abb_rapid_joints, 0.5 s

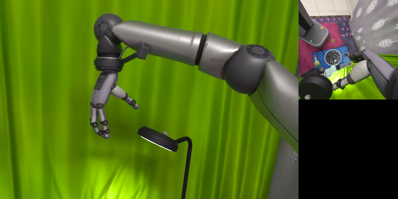R joints 127 30 56 57 -52 -100 -50, 526 -214 1039, -25 -51 -82, 22 80 -56, 81, tips 12 -10 103, 18 89 104, 3 90 105, -11 90 102. Torso joints 666. Camera 216 159 1214, 52 -82 -24, -83 -55 8
MoveAbsJ [127.4,30.3,56.5,57.3,-51.6,-99.8,-50.5], vmax, fine, tool0;
g_MoveTo 80.6;
Set_thumb [12.5,-10.1,103.2];
Set_index [17.9,88.7,104.4];
Set_middle [2.9,89.5,105.1];
Set_ring [-10.7,89.8,102.1];
Set_torso [666.3];

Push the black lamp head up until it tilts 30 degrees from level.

MoveAbsJ [127.3,29.5,56.6,56.5,-51.3,-100.0,-50.4], vmax, fine, tool0;
Set_thumb [12.6,-10.1,103.2];
Set_index [17.9,89.7,104.8];
Set_middle [3.0,89.7,105.0];
Set_ring [-10.6,89.9,102.2];
